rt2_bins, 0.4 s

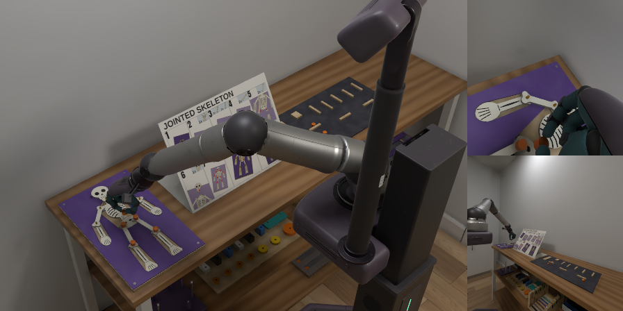R 547 440 80, -1 -1 -100, 90 44 -1, 4, tips 17 33 107, 19 58 108, 7 45 64, -10 43 57, -22 42 52. Base. Camera -569 975 1364, 57 -49 -66, -65 -76 0

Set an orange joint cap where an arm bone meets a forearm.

0 164 164 113 129 129 162 255 128 128 128 128 128 128 128 128 128 128 128 128 128 128 128 128 128 128
